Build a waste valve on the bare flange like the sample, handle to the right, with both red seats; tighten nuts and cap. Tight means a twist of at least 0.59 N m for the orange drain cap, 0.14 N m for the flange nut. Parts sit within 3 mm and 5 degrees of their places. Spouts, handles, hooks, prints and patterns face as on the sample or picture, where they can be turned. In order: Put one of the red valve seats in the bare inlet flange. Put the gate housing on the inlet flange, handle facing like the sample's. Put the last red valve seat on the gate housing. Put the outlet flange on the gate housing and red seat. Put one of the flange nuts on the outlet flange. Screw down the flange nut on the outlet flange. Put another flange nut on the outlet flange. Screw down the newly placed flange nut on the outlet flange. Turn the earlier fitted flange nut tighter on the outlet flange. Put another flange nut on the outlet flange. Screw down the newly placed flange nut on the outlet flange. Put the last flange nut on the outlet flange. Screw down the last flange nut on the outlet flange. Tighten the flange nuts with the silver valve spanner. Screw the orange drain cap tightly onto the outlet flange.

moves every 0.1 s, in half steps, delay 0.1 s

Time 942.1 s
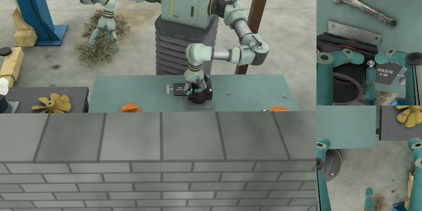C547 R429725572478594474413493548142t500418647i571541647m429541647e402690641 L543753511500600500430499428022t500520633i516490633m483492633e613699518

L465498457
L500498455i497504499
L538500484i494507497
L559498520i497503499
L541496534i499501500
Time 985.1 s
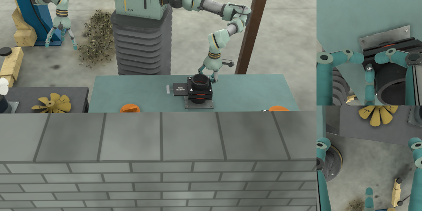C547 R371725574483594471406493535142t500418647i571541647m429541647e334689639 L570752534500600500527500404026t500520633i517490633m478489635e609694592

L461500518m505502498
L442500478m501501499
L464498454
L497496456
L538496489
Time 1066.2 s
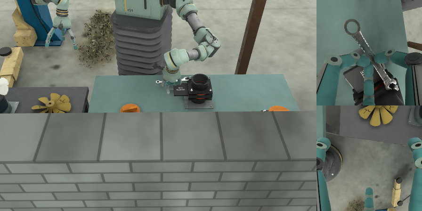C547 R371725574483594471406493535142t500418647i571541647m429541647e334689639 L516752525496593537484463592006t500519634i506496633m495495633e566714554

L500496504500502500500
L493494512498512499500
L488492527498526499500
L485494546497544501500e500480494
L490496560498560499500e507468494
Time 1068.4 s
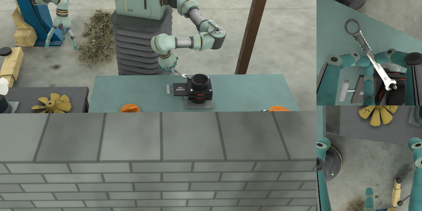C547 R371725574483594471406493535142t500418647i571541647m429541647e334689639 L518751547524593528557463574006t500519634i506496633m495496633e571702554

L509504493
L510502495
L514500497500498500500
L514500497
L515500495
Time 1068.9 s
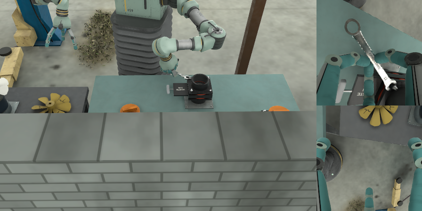C547 R371725574483594471406493535142t500418647i571541647m429541647e334689639 L520753546524592530554462575006t500519634i506496633m495496633e572703554

L515500495
L515500495
L511498498
Li493504495
hold
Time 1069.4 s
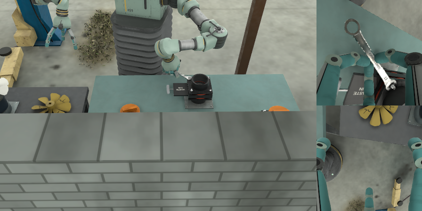C547 R371725574483594471406493535142t500418647i571541647m429541647e334689639 L523753545524592530554462575006t500519634i506496633m495496633e574702555

hold
L503498503500502500500
L506498507500508500500
L507498511500514500500
L508496514500518500500
L510496514500518500500e503482499
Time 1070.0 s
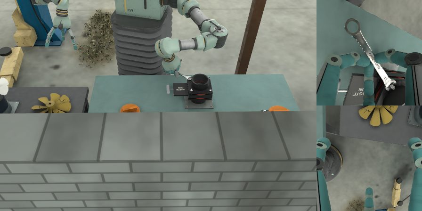C547 R371725574483594471406493535142t500418647i571541647m429541647e334689639 L524753545525592529556461573006t500519634i506496633m495496633e574702555

L510498514500518500500
L510498512500518500500
L510498512500520500500
L510496512500520500500
L512498513500520500500
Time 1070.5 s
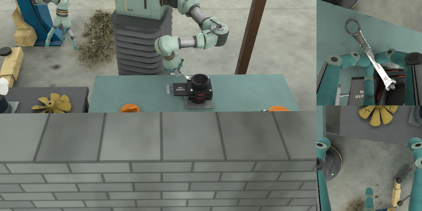C547 R371725574483594471406493535142t500418647i571541647m429541647e334689639 L525753548529592526566461565006t500519634i506496633m495496633e575699556

L512498513500518500500
L512498513500518500500
L513498511500518500500
L513496511500520500500
L513496511500520500500
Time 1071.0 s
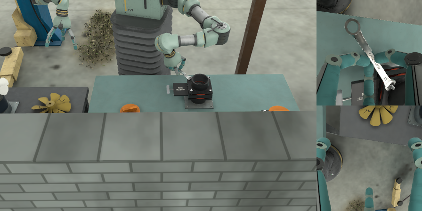C547 R371725574483594471406493535142t500418647i571541647m429541647e334689639 L528753550532592522574461555006t500519634i506496633m495496633e577697556

L513498511500518500500
L513498511500518500500
L514498509500518500500
L514496509500518500500
L514498509500518500500
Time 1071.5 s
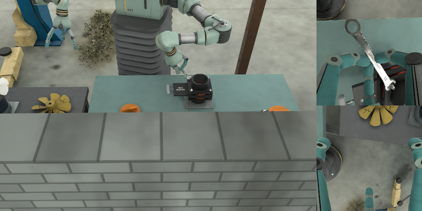C547 R371725574483594471406493535142t500418647i571541647m429541647e334689639 L530753552535592517581461544006t500519634i506496633m495496633e578696557

L514498509500520500500e509482503
L514498509500520500500e507480503
L514498509500520500500
L514498507500518500500
L514496507500518500500
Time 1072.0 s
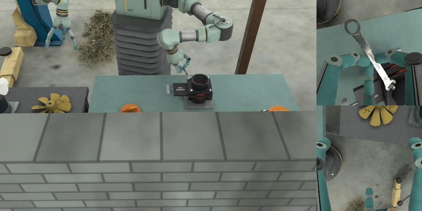C547 R371725574483594471406493535142t500418647i571541647m429541647e334689639 L533753553537592512587461532006t500519634i506496633m495496633e580693558

L514496507500518500500
L514496507500518500500
L516498508500518500500
L517498506500520500500
L517498506500520500500
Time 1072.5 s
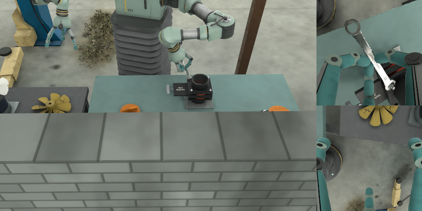C547 R371725574483594471406493535142t500418647i571541647m429541647e334689639 L536753554538592507590461520006t500519634i506496633m495496633e583691560

L515498506500520500500
L515498506500518500500
L515498506500518500500
L515496506500518500500
L515496506500518500500
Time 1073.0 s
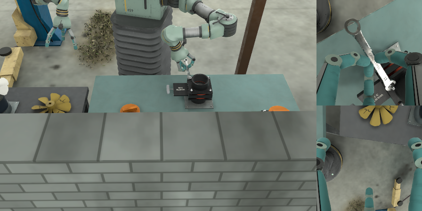C547 R371725574483594471406493535142t500418647i571541647m429541647e334689639 L539753555539592502592461507006t500519634i506496633m495496633e586690562

L516498504500518500500
L516498504500518500500
L516498504500518500500
L516496504500518500500
L516496504500520500500
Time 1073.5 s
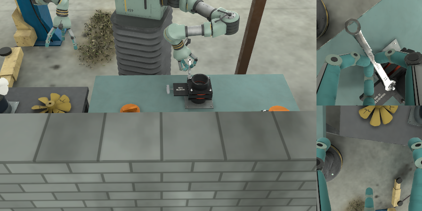C547 R371725574483594471406493535142t500418647i571541647m429541647e334689639 L542753555538592496592461494006t500519634i506496633m495496633e589689565

L516498502498520499500
L516498502498518499500
L516498502500518500500
L515496501500518500500
L515496499500518500500
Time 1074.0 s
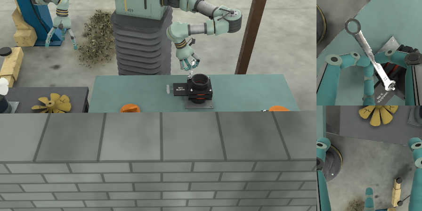C547 R371725574483594471406493535142t500418647i571541647m429541647e334689639 L545753555538592491590461482006t500519634i506496633m495496633e592688568

L515498499500518500500
L515498499500518500500
L515498499500520500500
L515496499500520500500
L515498499500520500500
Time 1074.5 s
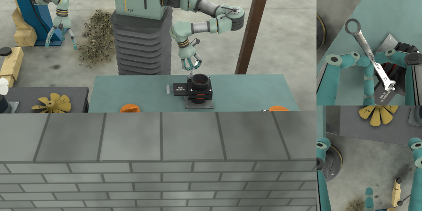C547 R371725574483594471406493535142t500418647i571541647m429541647e334689639 L548753555536592486587461469006t500519634i506496633m495496633e596687572

L516498497500518500500
L516498497498518499500
L514496497497518501500
L514496497499518502500
L514496497500518500500
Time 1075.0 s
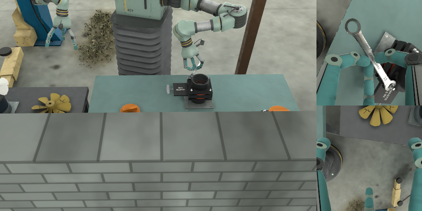C547 R371725574483594471406493535142t500418647i571541647m429541647e334689639 L551753554534592481582461457006t500519634i506496633m495496633e600687577

L515498495500518500500
L515498495500518500500
L515498495500520500500
L515496495500520500500
L515498495500520500500
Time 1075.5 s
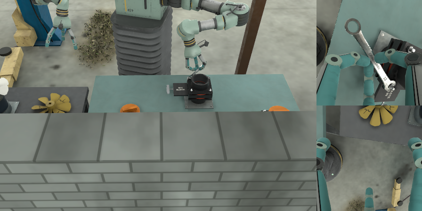C547 R371725574483594471406493535142t500418647i571541647m429541647e334689639 L554753552530592476575462446006t500519634i506496633m495496633e604687583

L513498494500518500500
L513498494500518500500
L513496494498518499500
L513496494498518499500
L513498494500518500500
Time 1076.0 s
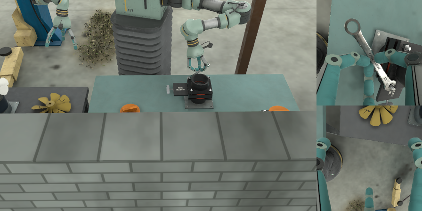C547 R371725574483594471406493535142t500418647i571541647m429541647e334689639 L557753551527592472567462436006t500519634i506496633m495496633e607688588

L512498492500518500500
L514498492500518500500
L512496492500518500500
L512496492500520500500
L512498492499520502500
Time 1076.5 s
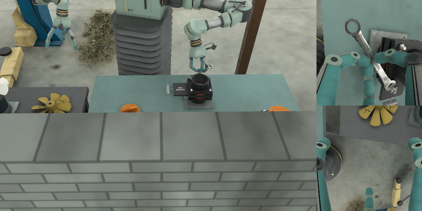C547 R371725574483594471406493535142t500418647i571541647m429541647e334689639 L559753548523592469557461428006t500519634i506496633m495496633e610689593

L512498492499518502500
hold
hold
hold
hold
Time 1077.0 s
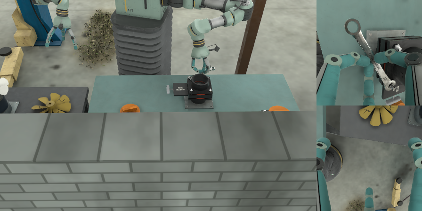C547 R371725574483594471406493535142t500418647i571541647m429541647e334690639 L561753547519592467549462422006t500519634i506496633m495496633e612689598

L498498506498494499500
L497498509498490499500
L498498510
L500496511
L506496513500498500500
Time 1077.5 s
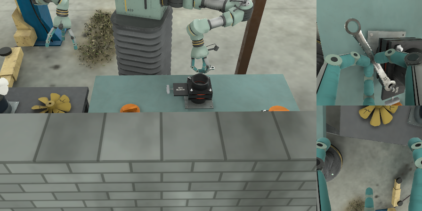C547 R372725574483594471406493535142t500418647i571541647m429541647e334690639 L560753548520592467552461424006t500519634i506496633m495496633e611689597

L513496518
L516494519
L518494520502500501500
L512494513
hold
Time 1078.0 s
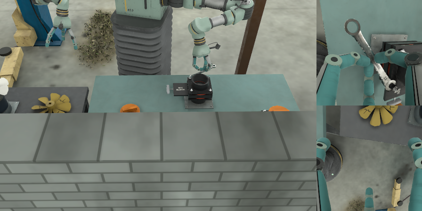C547 R372725574483594471406493535142t500418647i571541647m429541647e334690639 L563753551521592468553462424006t500519634i506496633m495496633e613690601

hold
hold
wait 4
L493480506508492507500
L485464512516482514500
L468462518519460518500
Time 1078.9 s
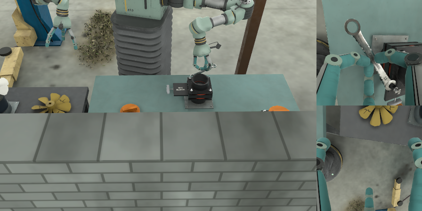C547 R372725574483594471406493535142t500418647i571541647m429541647e334690639 L563752551520593469554463424006t500519634i506496633m495496633e614690602

L450474526516442514500
L436486528510426508500
L430494527505418504500e443480396
L428496522502416501500e438480396
L429498518500416500500
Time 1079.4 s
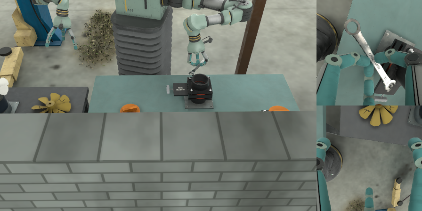C547 R372725574482594471406493535142t500418647i571541647m429541647e334689639 L553748556520597486583476450006t500519634i506496633m495496633e607687589

L427498511499416497500
L428496503498414493500
L427496494500416489500
L428498488501416485500
L429498480504418484500
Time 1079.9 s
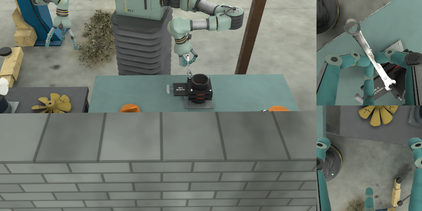C547 R371725574482594471406493535142t500418647i571541647m429541647e334690639 L538748558527596501596473508006t500519634i506496633m495496633e591685568

L428498475504420484500
L432500466506420485500
L435504461507420486500
L445508452506422489500
L453512448504426495500
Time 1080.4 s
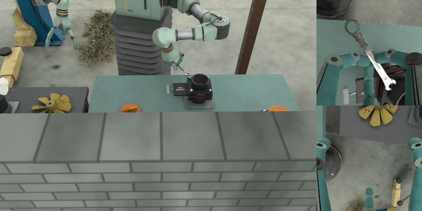C547 R371725574483594471406493535142t500418647i571541647m429541647e334690639 L523748552532592523572461558006t500519634i506496633m495496633e574690554

L466514453501438498500e472546490
L478512462500452500500e481548495
L489506479500472500500e486534497
Le494522500
hold
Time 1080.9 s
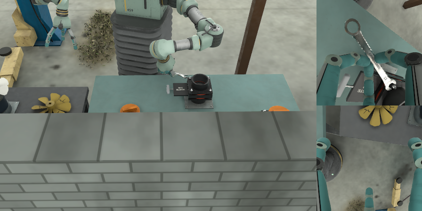C547 R371725574483594471406493535142t500418647i571541647m429541647e334689639 L516751543521591537540458581006t500519634i506496633m495496633e567698551

hold
hold
hold
L503500499500498500500
L506502496497496501500
L507504494497492501500
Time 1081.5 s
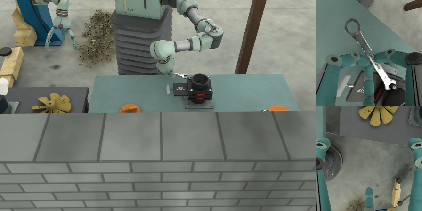C547 R371725574483594471406493535142t500418647i571541647m429541647e334689639 L515751543520591537539458582006t500519634i506496633m495496633e567699551

L507504492495490502500
L508504490495490502500
L509502493
L512502496
L513500499
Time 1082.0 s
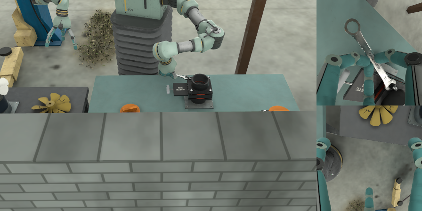C547 R371725574483594471406493535142t500418647i571541647m429541647e334689639 L517752541517592535535461585006t500519634i506496633m495496633e569701553

L515500499500498500500
L515500499
L516500497
L516500497497498501500
L499498502500500500500
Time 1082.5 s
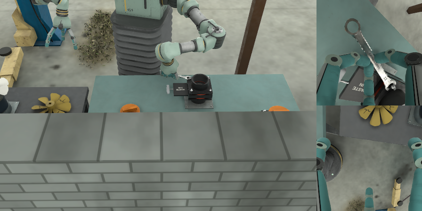C547 R371725574483594471406493535142t500418647i571541647m429541647e334689639 L519753540517592536534461586006t500519634i506496633m495496633e571701554

hold
L495496502
hold
hold
hold
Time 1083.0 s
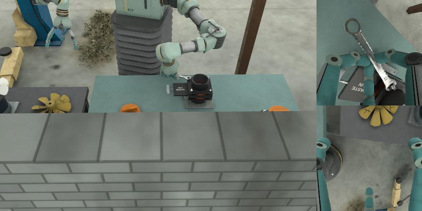C547 R372725574483594471406493534142t500418647i571541647m429541647e334689639 L520753540517592536534461586006t500519634i506497633m495496633e571701554

hold
L501496509499508502500
L505496515499514502500
L506496513499514502500
L508498507500508500500
L503498497500496500500
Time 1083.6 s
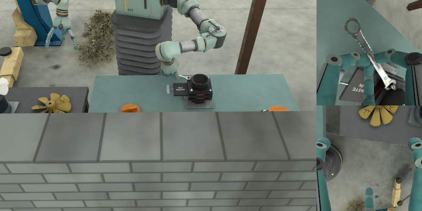C547 R371725574483594471406493535142t500418647i571541647m429541647e334689639 L520753541518592535539461584006t500519634i506497633m495496633e572701554

L502498488500484500500
L499498480500474500500
L499498480500472500500
L500498483500478500500
L503498493500490500500
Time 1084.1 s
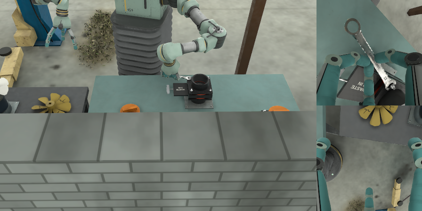C547 R371725574483594471406493535142t500418647i571541647m429541647e334689639 L520753539514592537530461587006t500519634i506497633m495496633e572702554

L505498504500504500500
L505496515500516500500
L505496515500516500500
L502496511500512500500
hold
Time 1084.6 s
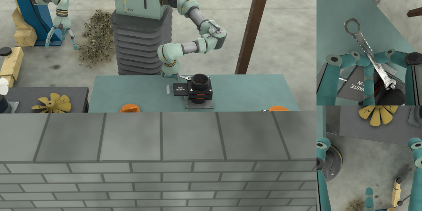C547 R371725574483594471406493535142t500418647i571541647m429541647e334689639 L520753539515592536531461586006t500519634i506497633m495496633e572702554

L501498503
hold
hold
L502498505500502500500
L503498510500508500500
L503496514500514500500
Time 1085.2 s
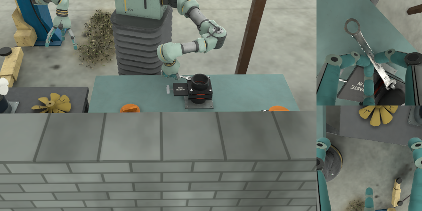C547 R371725574483594471406493535142t500418647i571541647m429541647e334689639 L521753539516592536533461586006t500519634i506497633m495496633e572702554

L505496517500518500500
L506496517500518500500
L506498517500518500500
L506496517500518500500
L506498517500518500500
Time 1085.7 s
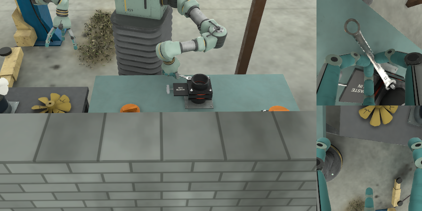C547 R371725574483594471406493535142t500418647i571541647m429541647e334689639 L522753542520592534543461581006t500519634i506496633m495496633e573701554

L506498517500518500500
L509498516500520500500
L509496516500520500500
L509496516500518500500
L509498516500518500500
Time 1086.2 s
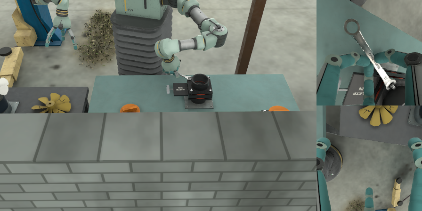C547 R371725574483594471406493535142t500418647i571541647m429541647e334689639 L523753545524592531554461574006t500518634i506496633m495496633e573700555

L509498516500518500500
L509498516500520500500
L511498517500520500500
L511498517500520500500
L512498515500518500500
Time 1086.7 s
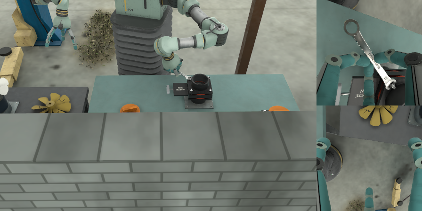C547 R371725574483594471406493535142t500418647i571541647m429541647e334689639 L525753547528592527564461566006t500518634i506496633m495496633e574698555

L512498515500518500500
L512498515500518500500
L513496516500518500500
L513498516500518500500
L513498516500518500500
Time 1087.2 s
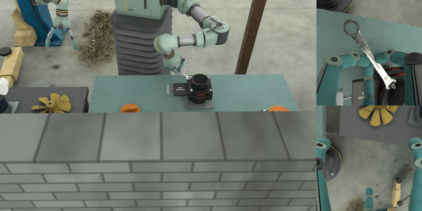C547 R371725574483594471406493535142t500418647i571541647m429541647e334689639 L527753549532592523572461557006t500518634i506496633m495495633e576697556

L514498514500520500500
L514498514500520500500
L514498514500520500500
L516498514500518500500
L517498513500518500500
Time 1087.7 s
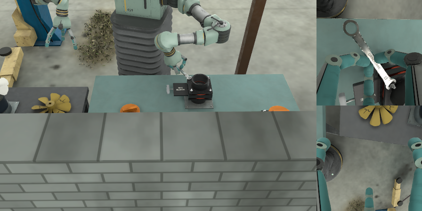C547 R371725574483594471406493535142t500418647i571541647m429541647e334689639 L529753551535592518579461547006t500518634i506496633m495495633e577695556

L517498513500518500500
L517498513500518500500
L517498513500518500500
L517498513500518500500
L519498511501520498500
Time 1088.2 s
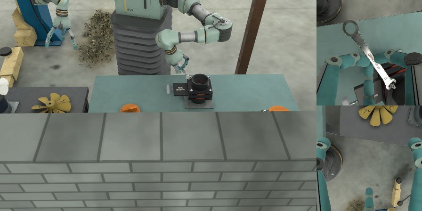C547 R371725574483594471406493535142t500418647i571541647m429541647e334689639 L531753553536592513585461536006t500518634i506495633m494495633e579694558

L500498500500494500500
hold
hold
hold
hold
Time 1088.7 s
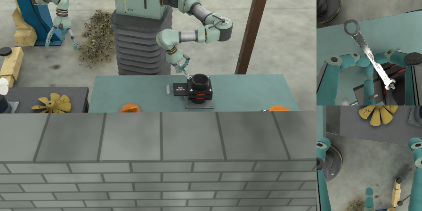C547 R371725574483594471406493535142t500418647i571541647m429541647e334689639 L532753553537592513585461535006t500518634i506496633m495495633e579694558

hold
L503496503497504509500
L506496507492508521500
L510494508487508536500
L512494507483506547500
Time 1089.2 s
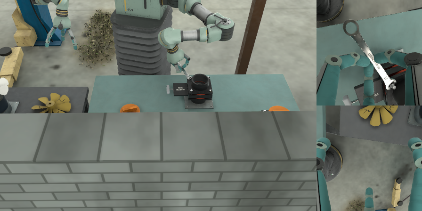C547 R371725574483594471406493534142t500418647i571541647m429541647e334689639 L532753553531595510588468534006t500518634i506496633m495495633e582694560

L512492507481504552500
L512492507481502552500
L509492505485502539500
hold
hold
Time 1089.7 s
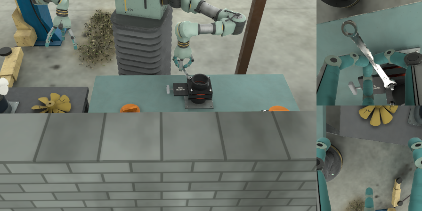C547 R371725574483594471406493535142t500418647i571541647m429541647e334689639 L533752554498600497594503534007t500517632i506493634m495493634e599697577

hold
hold
hold
L496498499500490500500
L491498497500484500500
L489498500500484500500
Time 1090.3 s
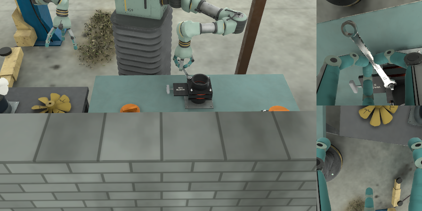C547 R371725574483594471406493535142t500418647i571541647m429541647e334689639 L533752554496600497594505535007t500517632i506493634m495493634e601697579

L490498505
L489496513
L487496519
L485494522
L485494522
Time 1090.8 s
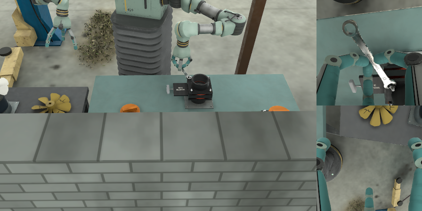C547 R372725574483594471406493535142t500418647i571541647m429541647e334689639 L530752554497600497591504541007t500517633i506494634m495494634e599698577

L489494517
hold
hold
hold
L499474502
